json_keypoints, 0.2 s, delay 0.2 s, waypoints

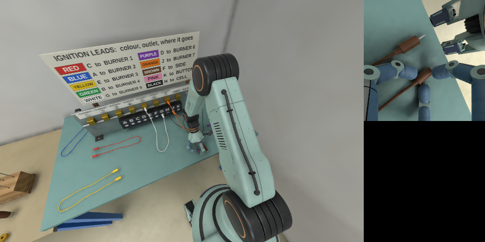R 301 -45 827, -52 -5 -85, -49 83 26, 25, tips 0 -20 132, 18 10 132, -18 10 132. Base. Camera 40 181 1547, 57 -24 -78, -38 -92 0
{"arm": {"points": [363.6, -39.6, 929.1, 311.9, -63.8, 821.2, 289.8, -26.6, 832.7], "thumb": [0.0, -19.8, 132.3], "index": [18.0, 10.2, 132.0], "middle": [-17.8, 10.3, 131.9]}, "base": [0.0, 0.0, 0.000]}

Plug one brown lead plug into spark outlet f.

{"arm": {"points": [363.0, -39.4, 925.8, 308.1, -58.4, 819.6, 292.2, -31.6, 827.9], "thumb": [0.0, -12.8, 132.3], "index": [11.4, 6.9, 132.0], "middle": [-12.1, 6.4, 132.0]}, "base": [0.2, 0.0, 0.001]}
